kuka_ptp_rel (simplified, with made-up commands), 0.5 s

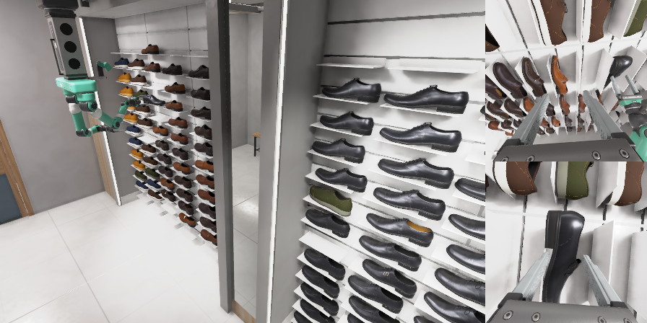R joints -29 40 94 -19 -46 103, 595 66 1550, 96 27 1, -1 0 100, 66. L joints 43 -6 95 -90 73 -1, 385 241 1275, 87 -50 0, 0 0 100, 68. Torso joints 621. Base. Camera -611 -2554 2041, 64 66 -39, 72 -70 0

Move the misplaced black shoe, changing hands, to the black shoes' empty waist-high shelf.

R: PTP_REL {A1 0.38, A2 1.83, A3 -3.89, A4 -0.17, A5 2.04, A6 0.59}
